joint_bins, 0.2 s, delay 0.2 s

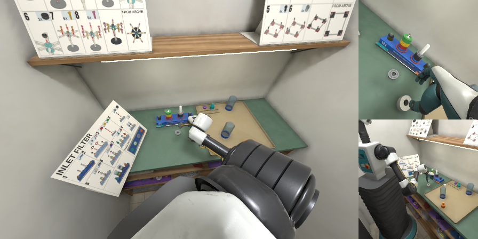R joints -19 34 121 5 -71 48, 356 -388 89, 0 0 -100, 88 -47 0, 50, tips 15 14 124, 24 80 126, 7 80 125, -10 40 65, -21 39 58. Torso joints 442. Base. Head -38 50. Camera 49 -52 720, 51 -39 -77, -62 -79 0

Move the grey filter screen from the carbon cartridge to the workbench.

160 123 115 135 112 112 133 128 128 128 128 128 128 128 128 128 128 128 128 128 128 128 128 128 128 128 128 128
